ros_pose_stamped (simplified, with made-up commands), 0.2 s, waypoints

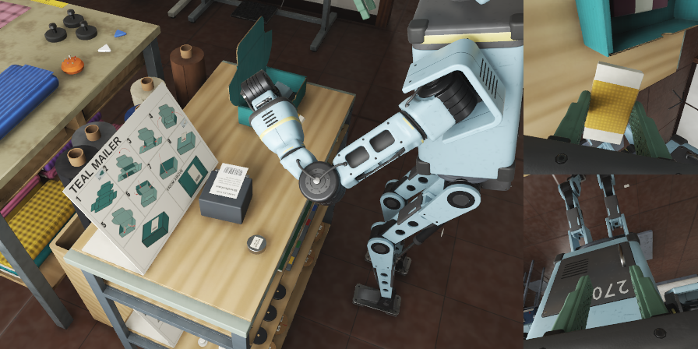R 291 -93 1197, -55 3 -84, -7 -100 1, 43. L 432 153 954, -23 -53 -82, -32 -75 57, 44. Base. Camera 100 1165 1895, 25 -61 -75, -93 -38 0
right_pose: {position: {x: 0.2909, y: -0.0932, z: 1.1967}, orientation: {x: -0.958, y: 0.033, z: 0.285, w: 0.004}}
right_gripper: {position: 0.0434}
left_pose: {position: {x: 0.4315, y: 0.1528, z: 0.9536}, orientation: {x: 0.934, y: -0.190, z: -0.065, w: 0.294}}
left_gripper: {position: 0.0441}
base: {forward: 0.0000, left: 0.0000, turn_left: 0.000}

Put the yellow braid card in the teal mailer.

right_pose: {position: {x: 0.2905, y: -0.0934, z: 1.1967}, orientation: {x: -0.958, y: 0.033, z: 0.285, w: 0.005}}
left_pose: {position: {x: 0.4591, y: 0.1085, z: 0.9558}, orientation: {x: 0.949, y: -0.216, z: -0.049, w: 0.225}}
left_gripper: {position: 0.0362}
base: {forward: -0.0001, left: 0.0001, turn_left: 0.000}
